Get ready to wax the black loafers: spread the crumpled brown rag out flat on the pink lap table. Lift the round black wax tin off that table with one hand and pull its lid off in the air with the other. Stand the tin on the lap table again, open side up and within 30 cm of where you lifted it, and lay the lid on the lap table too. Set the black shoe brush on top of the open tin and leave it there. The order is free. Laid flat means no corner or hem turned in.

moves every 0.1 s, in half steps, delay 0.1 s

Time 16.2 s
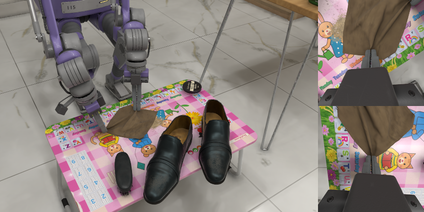C539 R457675431521597511546500411001e418541484 L483675458500597476400500501002e477535527

R512458492500510500500 L517448479500508500500
R510460490500512500500 L519448478500508500500
R513466486500514500500 L522458472500510500500
R514478485500516500500 L526474467500512500500
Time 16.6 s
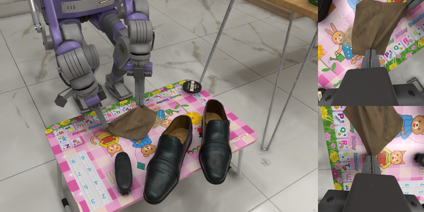C539 R459668429522597510540500408001e417535486 L485666454498597476400500506002e478529530

R513496484500518500500 L527498465500512500500
R510514483499520498500 L524520464499512498500
R509524484499518498500 L522530465499512498500
R508526487500516500500 L520532469498512501500
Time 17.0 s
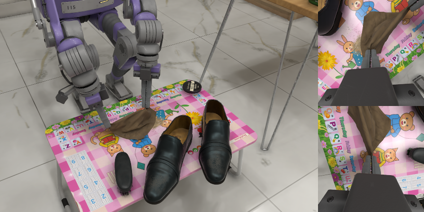C539 R462665426523597507528500404001e418535487 L491663447496597477401500514002e480532529

R509526489500514500500 L517532471498510501500
R506524488500514500500 L513530474500510500500
R506524488500514500500 L512528475500510500500
R505522489500512500500 L511526478500508500500
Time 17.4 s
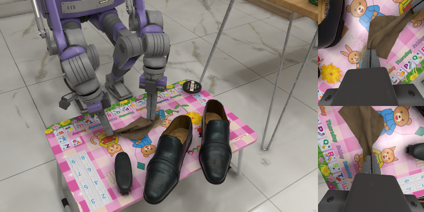C539 R464671423524597504515500401001e419541485 L496671439494597477403500524002e482542526

R503514493 L508516487
hold
hold
hold
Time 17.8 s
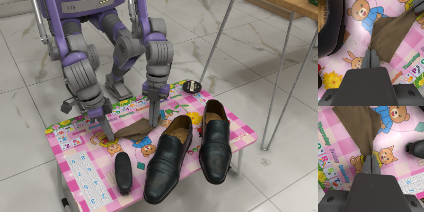C539 R464674421524597502509500400001e419544484 L497674436493597477404500527002e483548525

L500500500500500500524
hold
hold
hold
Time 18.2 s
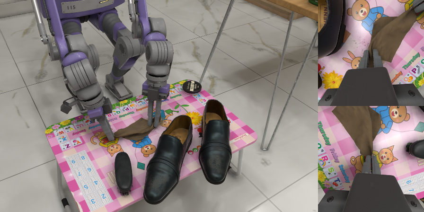C539 R464674421524597502510500400001e419544484 L497674436493597477404500527017e483548525

hold
hold
L500496500
L500482500
L498466501
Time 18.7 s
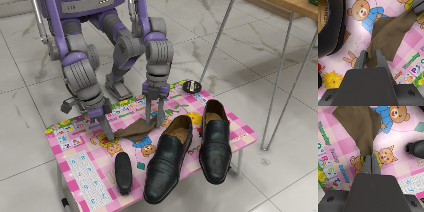C539 R464674421524597502510500400001e419544484 L497673436493597477404500527026e483548525

L489466512500492500500
L477474526500482500500
L461488542500472500500
L453500552500466500500
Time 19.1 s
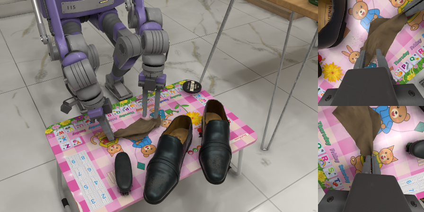C539 R464674421524597502510500400001e419544484 L494667440495597476402500518026e482539527

L471502535500476500500
L489500512
hold
hold
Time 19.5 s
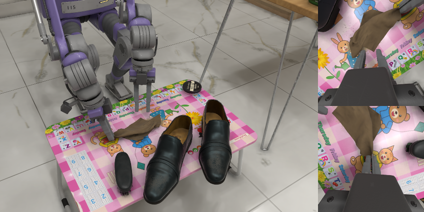C539 R464674421524597502510500400001e419544484 L488667446499597476400500504026e478534528

L497514495500486500500
L493526493500474500500
L492528496500476500500
L493524497500484500500
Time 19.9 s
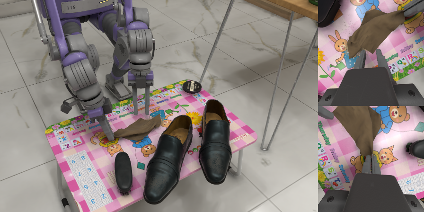C539 R464674421524597502510500400001e419544484 L487671445502597476400500492026e478536527

L496524498
L499522498
L500512500
L500504500
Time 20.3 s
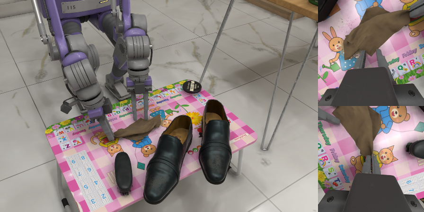C539 R464674421524597502510500400001e419544484 L486675445503597476401500487026e477541525

hold
hold
L500502500500500500474
hold
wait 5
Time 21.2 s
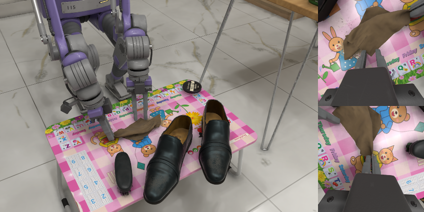C539 R464674421524597502510500400001e419544484 L486675445503597476401500487022e477541525

hold
hold
hold
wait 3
R507472495500508500500 L512472489500510500500
